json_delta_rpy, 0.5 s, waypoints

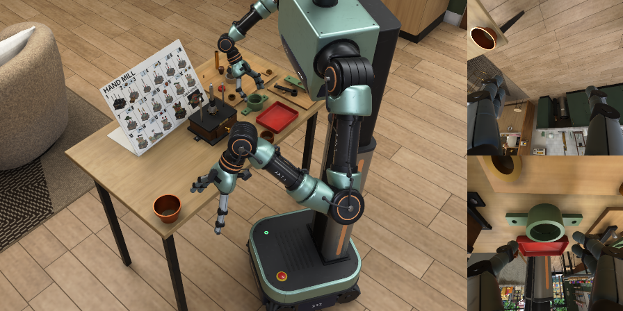R 132 -428 72, -35 45 -82, -79 -62 0, 85, tips 0 -52 145, 12 51 146, -12 51 147. L 469 332 351, 44 8 -89, -18 98 0, 126, tips 0 75 145, 12 -74 147, -12 -74 147. Base. Camera 569 1112 1382, -15 -67 -73, -97 24 -2

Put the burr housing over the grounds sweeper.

{"right": {"position": {"x": -0.6, "y": 1.7, "z": -27.5}, "rotation": {"roll": -0.1, "pitch": 0.0, "yaw": 0.1}, "grip": 0.66, "thumb": {"thumb_x": 0.0, "thumb_y": 3.4, "thumb_z": 0.0}, "index": {"index_x": 0.0, "index_y": -2.3, "index_z": 0.0}, "middle": {"middle_x": 0.0, "middle_y": -1.8, "middle_z": 0.0}}, "left": {"position": {"x": -1.0, "y": 0.2, "z": 0.3}}, "base": {"forward": -0.2, "left": -0.1, "turn_left": 0.0}}
